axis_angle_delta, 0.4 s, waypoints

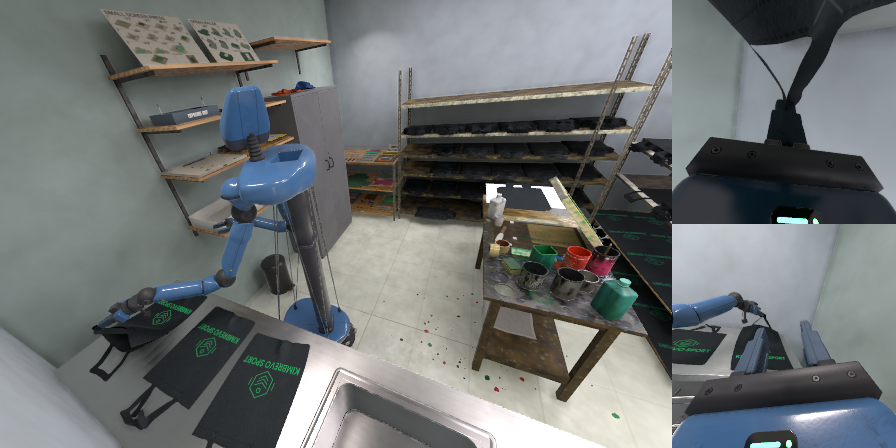R 435 -59 395, 55 80 24, 71 -60 37, 46. L 713 546 321, 88 34 -33, -36 93 0, 2. Base. Camera -442 1193 1116, 9 -85 -52, -99 -3 -13

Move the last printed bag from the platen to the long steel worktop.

right position: 0.0 0.0 0.0
left position: 2.5 4.4 -7.6; rotation: -0.26 0.53 0.81 11.5; gripper: 0.0
base: 0.0 0.0 0.0
